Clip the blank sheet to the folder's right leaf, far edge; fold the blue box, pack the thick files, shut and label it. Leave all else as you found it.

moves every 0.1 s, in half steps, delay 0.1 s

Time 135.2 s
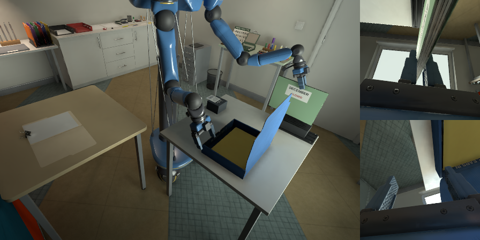C538 R540666425536593488570482569089e494635505 L697637523532585459580498560016e616615584

L371496521500526496500
L373496515499526494500
L376498505499528494500
L378498488500532496500
L381498472499536494500
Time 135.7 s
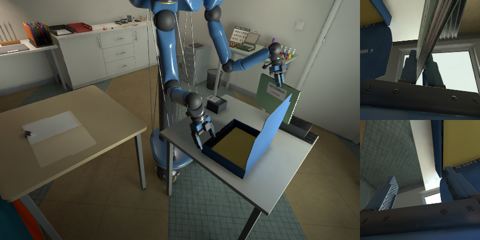C538 R539666425536593488570482569089e494635505 L666637527526584452591494541016e596633593

L383498456499538492500
L387498441499542492500
L396496426499544494500
L407496415499542494500
L420498406499542492500
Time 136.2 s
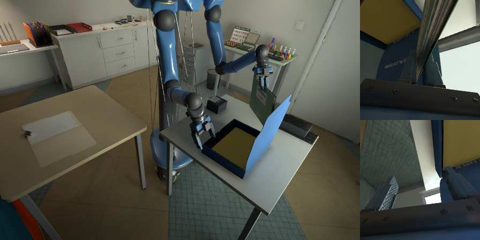C538 R539666425536593487570482569089e494635505 L632638511510583445599488500016e584637592

L427498399499544492500
L433496394499542492500
L436496390499542492500
L440496389499542492500
L442496389499542492500
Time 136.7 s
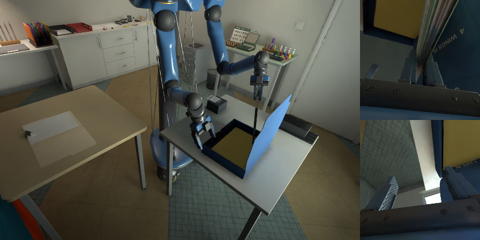C538 R540666425536593487570482569089e494635505 L613639481492583444590482460016e583631577

L444496389499540492500
L451500396499538492500
L470516427497526492500
L490536459495512490500
L500550484493504489500
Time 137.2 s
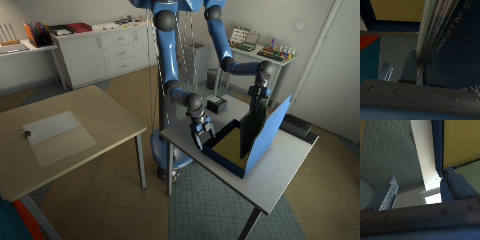C538 R539666425536593488570482569089e494635505 L601643455480583448571476434016e583617558

L504552498489500489500
L499554508486500485500
L491552513484500482500
L478544520480500480500
L469538529477500476500
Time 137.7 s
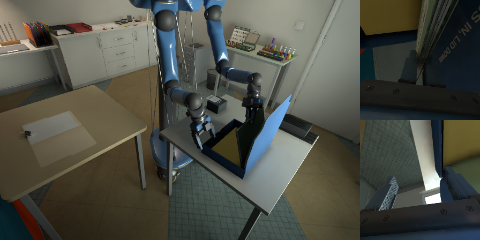C538 R540666425536593488570482569089e494635505 L600657455489579439566460437016e578624565

L465538536477500474500
L465544536475500474500
L467546534475500474500
L471542529480500478500
L482524518489500487500
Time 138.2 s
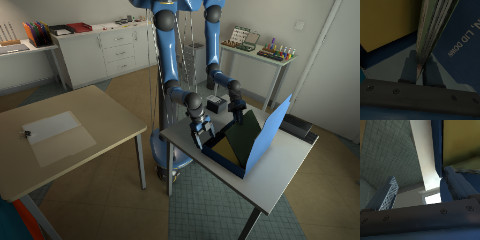C538 R539666425536592488570482569089e494635505 L590669465509560421551429452016e566639587

L493508507
hold
hold
L489532511506494497531
L480562520514486497540
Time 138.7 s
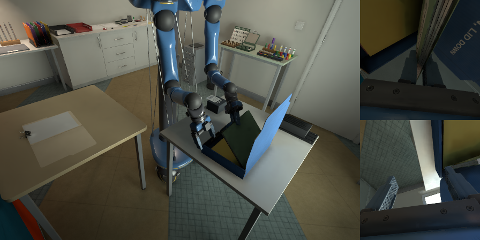C538 R539666425536593488570482569089e494635505 L588671466512557419549425454016e564641592

L478578522522484500540
L484578516526484503540
L491564509527488509540
L494554505530492517535
L496544502531496523500
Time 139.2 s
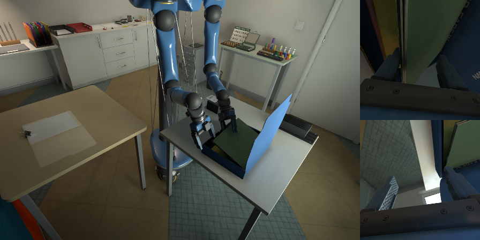C538 R539666425536593488570482569089e494635505 L583691471519574435557438446073e562640589

L498536502529498525512
L500530502527500525500
L500526502527500525500
L498518502527500527500
L492500505525500526500
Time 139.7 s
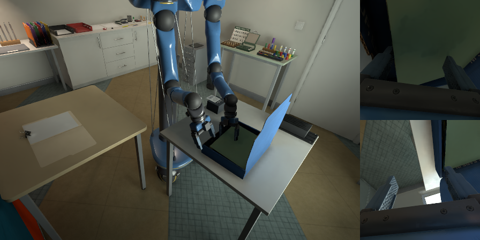C538 R539666425536592487570482569089e494635505 L583701471500591458569470434093e567633575

L493456509512500519500
R502496500498496500500 L495416511499502510500
R510488499492488501500 L507406513492502503500
R520480496484478504500 L522412516492500497500
R533470491474466505500 L538422520491498491500
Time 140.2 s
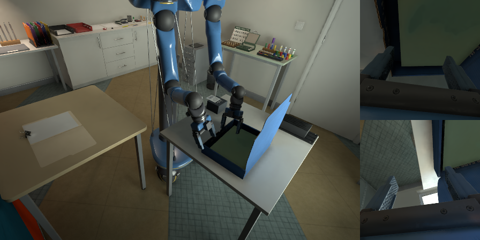C538 R541665425536592486565486574089e494635505 L583684474489592462571481433093e570632573

R545460485468456505500 L555430523492498485500
R551456487464450506500 L563434524492498483500
R553454487462448506500 L563434524492496483500
R551454487463448508500 L563434526492496481500
R549452485463448508500 L567434525492498481500
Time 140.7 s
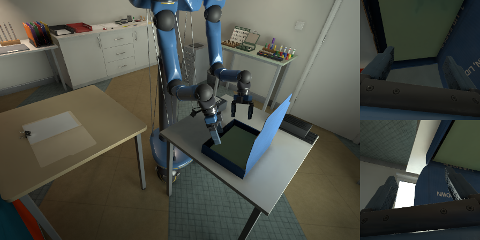C538 R554653421540588474526517595089e499634503 L599665480503589455569465437093e572635579

R545454485464450506500 L572434521492498481500
R545454483466450505500 L578434518492496481500
R540456482466452505500 L586434515492496481500
R536454480466454505500 L592434513492496481500
R532456483468454505500 L598436512492496481500
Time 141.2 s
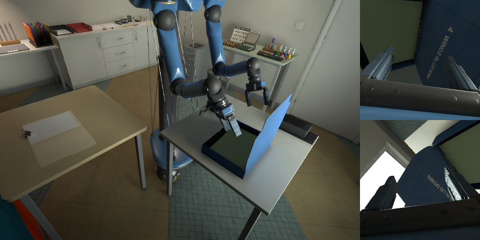C538 R566641416549580467479548585089e504630499 L621646485520583448563448442093e576634580

R532454481468454505500 L604434512490496481500
R530454481468454505500 L604434512490496481500
R528458481470458505500 L596438510492496483500
R517474488482476502500 L559462506495498488500
R504492498494492501500 L518488502
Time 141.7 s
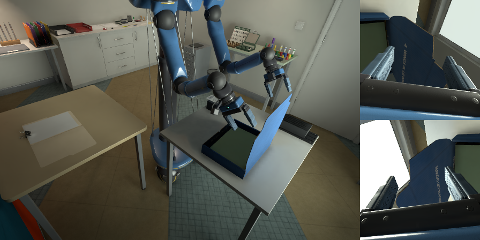C538 R575629411559574467447566552089e507625493 L648629488535574442555434449093e587630577

hold
hold
hold
hold
R523526488 L514526478
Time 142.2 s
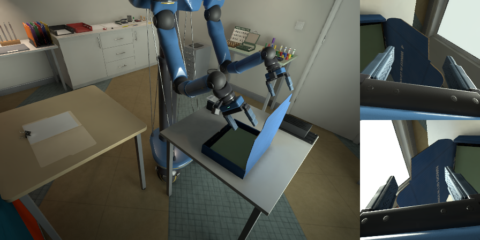C538 R575629411560573467446567551089e508624492 L648629489536573442554433449093e588629577

R544552475 L526554459500500500496
R548562475 L529562453
R540558480500500500490 L524558459500500500487
R516546498 L501546486500500502500
R484532524502502502460 L476532517502500504460
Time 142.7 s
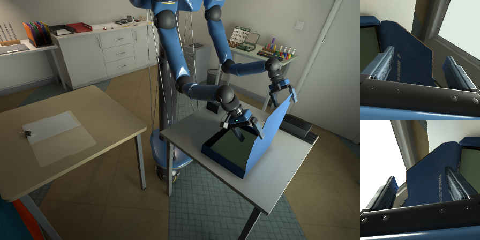C538 R585642406560573468446567551089e511622491 L654642479536574442554434449086e590627574

R451514551509502507460 L449514547509500507468
R431502567514500515460 L429508568516500514460
R432506563520498522460 L430514565520500522460
R447512550523500524461 L445516550523500524500
R471510527516500516500 L471510527516500516500
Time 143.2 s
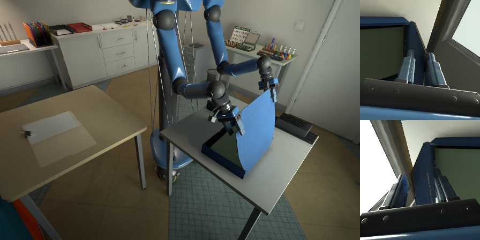C538 R572646419551582475440555557049e506629498 L640646491528582450561445443023e584632580

L491504509
hold
R496498502500500500488 L498498502500502500488
hold
L500496500500500500500
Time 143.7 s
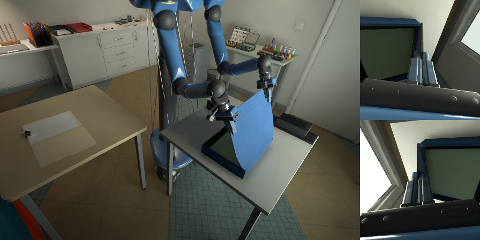C538 R568647422545587481436547561002e506629498 L637647495521587456564453439003e584632580

hold
hold
hold
R497502506509526491500 L494500503491474509500
R495504511520550482500 L490502503482448518500
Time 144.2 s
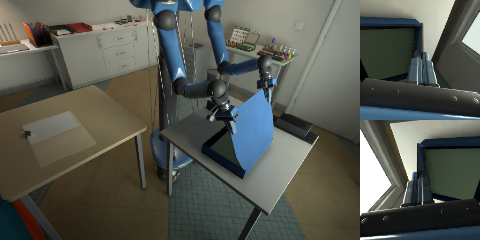C538 R568647422545587481438546563002e506628497 L637647495521587456566454441002e584632580

R495504515524558479500 L486504503478438522500
R495504515524560479500 L484504502478438522500
R498504516524562477500 L484504500478438522500
R500504518524562477500 L482504498476438523500
R502504518522562478500 L481502496476436521500
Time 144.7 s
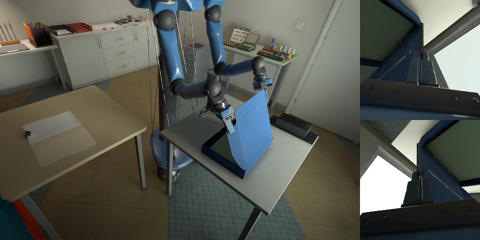C538 R567649426548583473492535593002e503633504 L633649496530583453594465497002e579635584

R504504518522562478500 L481502494476438521500
R506504517522560478500 L481502492476440521500
R508502517522560476500 L483500490476438521500
R510502515522562476500 L483500488476438521500
R512500515522562476500 L485498487476440521500
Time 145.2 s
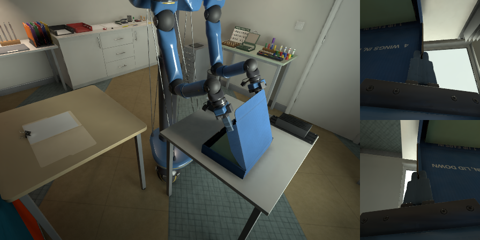C538 R568650430545581462551511585002e501637512 L629650495541580457582489556002e574637585

R511500513522560476500 L486498485476440521500
R509502513518554476500 L485500489476444519500
R490518521502532476500 L477518506476468500500
R471536529483508476500 L466536526478492482500
R463548534475496476500 L461546534479504476500
